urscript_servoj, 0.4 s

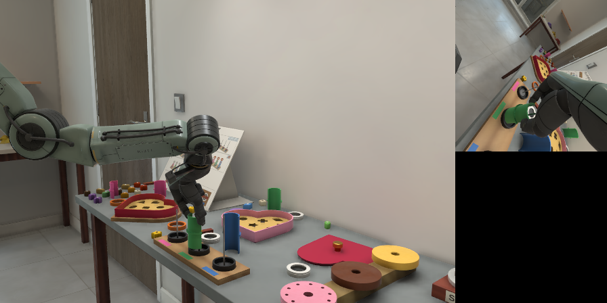R joints 70 34 61 41 -103 -124, 400 -494 915, 25 -17 -95, 57 82 1, 23, tips 19 26 149, 20 84 150, 8 53 80, -13 50 71. Torso joints 745. Base. Camera -550 -895 1262, 94 30 -17, 31 -95 -1
servoj([1.2208, 0.6010, 1.0594, 0.7085, -1.7921, -2.1673])
rq_move(204)
set_thumb([0.019, 0.026, 0.149])
set_index([0.020, 0.084, 0.150])
set_middle([0.008, 0.053, 0.080])
set_ring([-0.013, 0.050, 0.071])
set_torso([0.745])
set_base([0.000, 0.000, 0.0000])

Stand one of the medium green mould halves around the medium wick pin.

servoj([1.2174, 0.6118, 1.0295, 0.7066, -1.7687, -2.1830])
rq_move(236)
set_thumb([0.020, 0.033, 0.148])
set_index([0.021, 0.078, 0.149])
set_base([0.000, 0.000, -0.0006])
